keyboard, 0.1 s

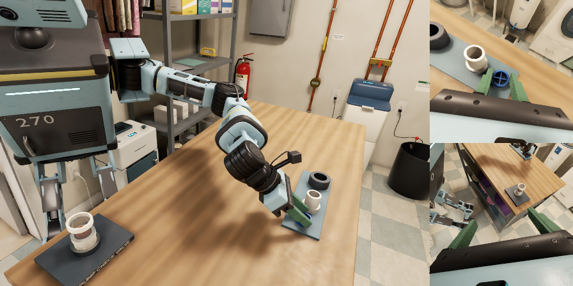R -561 217 364, 72 64 27, 56 -31 -76, 110. L 239 446 456, 76 64 -13, -16 -1 -99, 36. Base. Camera 1328, 2 49 87, 100 -5 0

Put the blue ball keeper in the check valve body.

L> a1 r12 x36
